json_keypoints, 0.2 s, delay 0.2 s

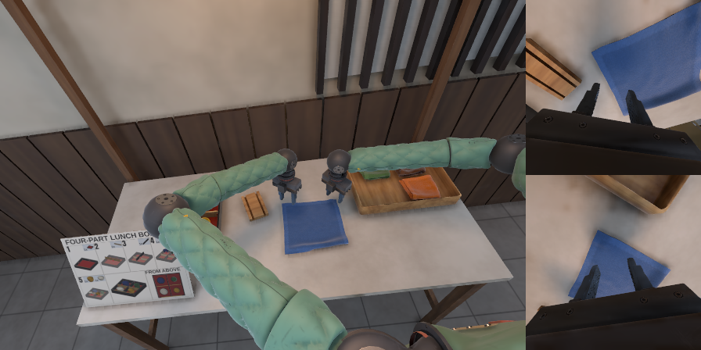R 762 110 908, 0 0 -100, -77 -64 0, 50. L 769 306 914, -13 1 -99, -61 -79 7, 48. Base. Camera 46 353 1878, 67 4 -74, -6 -99 -10
{"right": {"points": [762.4, 110.8, 1027.5, 789.1, 132.6, 907.5, 735.8, 87.8, 907.6]}, "left": {"points": [784.3, 304.8, 1032.6, 748.3, 279.4, 915.9, 789.6, 332.9, 911.2]}, "base": [0.0, 0.0, 0.000]}

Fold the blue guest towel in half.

{"right": {"points": [748.0, 112.5, 1030.1, 779.8, 128.9, 909.9, 715.9, 94.4, 910.3]}, "left": {"points": [762.3, 301.7, 1034.7, 723.2, 281.8, 917.5, 780.2, 323.5, 912.8]}}
